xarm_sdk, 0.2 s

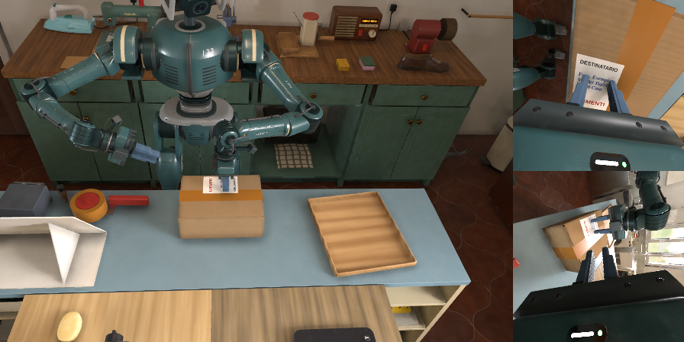R 437 -99 235, 0 90 -43, 0 43 90, 15. L 436 120 117, 1 0 -100, 100 2 1, 35. Base. Camera 1345 111 1056, -71 8 -69, 6 100 6
right.set_servo_cartesian([437.0, -98.6, 235.3, 115.7, -0.1, -179.8])
right.set_gripper_position(119)
left.set_servo_cartesian([436.0, 119.7, 117.4, 179.6, -0.2, 91.3])
left.set_gripper_position(270)
base.move(0.0, 0.0, 0.0)

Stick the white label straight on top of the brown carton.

right.set_servo_cartesian([437.6, -101.6, 238.3, 115.6, -0.1, -179.8])
right.set_gripper_position(393)
left.set_servo_cartesian([436.3, 117.6, 122.4, 179.6, -0.2, 91.2])
base.move(-0.1, 0.0, 0.0)
